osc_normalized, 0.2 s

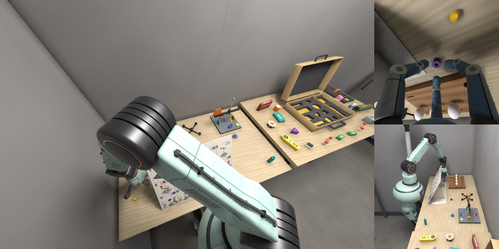R 290 362 45, 1 -12 -99, 81 58 -6, 38, tips 0 -27 147, 23 14 146, -23 13 147. Base. Camera 43 189 771, 60 -17 -78, -27 -96 0

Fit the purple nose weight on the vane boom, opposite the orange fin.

[0.007, -0.008, -0.073, 0.000, 0.000, 0.000, 0.47, 0.000, 0.000, 0.000, 0.000, 0.000, 0.000, 0.000, 0.000, 0.000, 0.000, 0.000, 0.000]
